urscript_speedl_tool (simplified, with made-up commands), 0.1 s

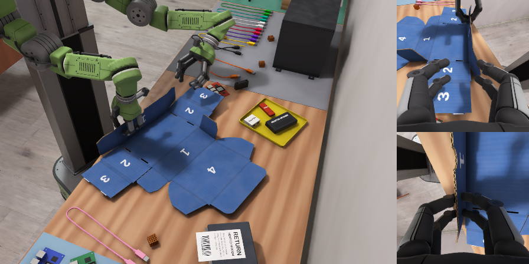R -214 839 818, -11 99 9, 77 14 -62, 0, tips 18 -9 143, 18 3 140, -18 3 140, -18 -10 142. L -20 786 1017, -51 60 -61, -77 1 64, 50, tips 18 32 147, 18 -33 146, -18 -33 146, -18 33 147. Base. Camera 891, 2 72 69, 100 -3 0

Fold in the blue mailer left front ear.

right: speedl(in_tool([0.000, 0.000, 0.000, 0.00, 0.00, 0.00]), a=5)
right: rq_move(255)
right: set_thumb([0.000, 0.000, 0.000])
right: set_index([0.000, 0.000, 0.000])
right: set_middle([0.000, 0.000, 0.000])
right: set_ring([0.000, 0.000, 0.000])
left: speedl(in_tool([-0.113, 0.105, 0.113, 0.02, 0.35, 0.00]), a=5)
left: rq_move(155)
left: set_thumb([0.000, 0.000, 0.000])
left: set_index([0.000, 0.000, 0.000])
left: set_middle([0.000, 0.000, 0.000])
left: set_ring([0.000, 0.000, 0.000])
set_base([0.000, 0.000, 0.00])
